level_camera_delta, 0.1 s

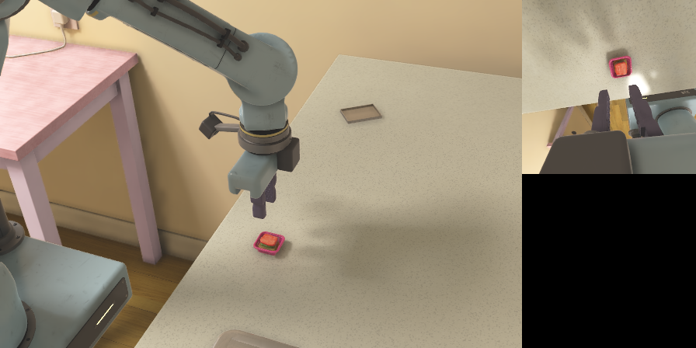R -18 558 720, 0 100 0, -38 0 -93, 26. Base. Camera 634, -3 59 81, 100 5 0

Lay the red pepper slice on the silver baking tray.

R501505498500500500500
